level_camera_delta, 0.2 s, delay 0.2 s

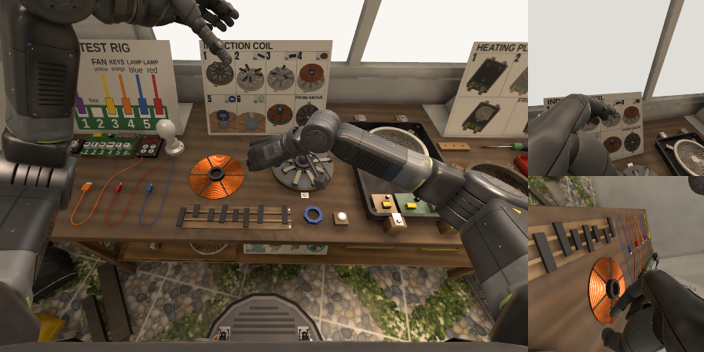R -9 493 394, -15 86 49, -95 0 -31, 7, tips 15 30 124, 16 61 125, 7 44 74, -10 40 65, -21 39 59. L -60 163 408, 73 68 9, -1 14 -99, 96, tips 15 12 123, 21 -106 124, 4 -106 125, -13 -107 122, -28 -104 102. Base. Head 0 52. Camera 585, 0 81 59, 100 0 0

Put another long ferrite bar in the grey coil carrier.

R430506420500523500502t499499501i499504501m500500500r500500501l500501500 L500500500500500500500 B500500500
